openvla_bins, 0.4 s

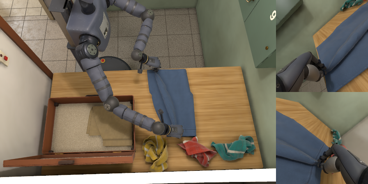R 243 246 1357, 15 34 93, 99 -7 -14, 0, tips 15 38 125, 22 52 126, 7 55 127, -12 47 122, -27 48 110. L 124 -154 1507, 15 35 92, -99 4 15, 0, tips 15 -39 125, 22 -53 127, 4 -50 125, -12 -47 122, -28 -49 109. Base. Camera 1402, -2 -35 -94

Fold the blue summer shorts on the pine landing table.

127 131 136 127 91 142 0 128 128 128 128 128 128 128 128 128 128 128 128 128 128 128 128 132 138 129 90 142 0 128 128 128 128 128 128 128 128 128 128 128 128 128 128 128 128 128 128
